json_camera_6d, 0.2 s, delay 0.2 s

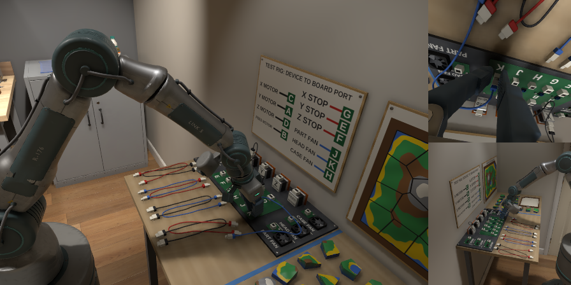R 118 197 869, 27 72 64, -47 -48 74, 15. Base. Camera 628, 5 -87 -49
{"arm": {"position": [0.118, 0.197, 0.869], "rotation": [-0.839, 0.503, -0.209, -0.472, -0.482, 0.738], "gripper": 0.015}, "base": [0.000, 0.000, 0.000]}

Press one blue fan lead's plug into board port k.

{"arm": {"position": [0.117, 0.194, 0.869], "rotation": [-0.839, 0.502, -0.209, -0.472, -0.482, 0.738], "gripper": 0.025}, "base": [0.000, 0.000, 0.000]}
